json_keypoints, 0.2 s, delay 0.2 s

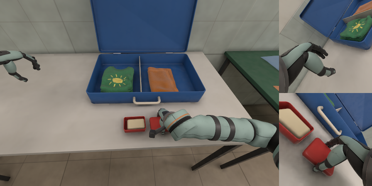R 445 -118 13, 0 0 -100, 100 1 0, 72, tips 13 -1 105, 18 83 106, 3 85 105. L 560 369 220, 17 -3 -98, -93 33 -17, 44, tips 12 -11 104, 18 -67 105, 3 -68 105. Base. Head -3 36. Camera 192 -3 508, 66 -4 -75, -5 -100 1
{"right": {"points": [445.4, -117.9, 133.3, 399.1, -118.4, 13.4, 491.3, -117.4, 13.2], "thumb": [12.8, -1.0, 105.3], "index": [17.9, 82.7, 106.3], "middle": [3.1, 85.0, 105.3]}, "left": {"points": [539.2, 372.8, 338.5, 530.1, 380.1, 214.9, 589.4, 358.7, 225.8], "thumb": [12.3, -10.8, 104.3], "index": [18.0, -67.3, 105.2], "middle": [3.1, -67.5, 105.2]}, "base": [0.0, 0.0, 0.000], "head": [-0.052, 0.627]}

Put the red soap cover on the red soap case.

{"right": {"points": [445.5, -118.0, 133.1, 408.7, -118.3, 13.2, 481.9, -117.6, 13.0], "thumb": [13.7, 11.4, 105.4], "index": [17.0, 73.1, 107.1], "middle": [3.1, 79.2, 105.2]}, "left": {"points": [539.3, 372.7, 338.6, 530.0, 380.0, 214.9, 589.5, 358.6, 225.9], "thumb": [12.4, -10.6, 104.3], "index": [17.9, -67.5, 105.2], "middle": [3.1, -67.6, 105.2]}, "base": [0.1, -0.2, 0.000]}
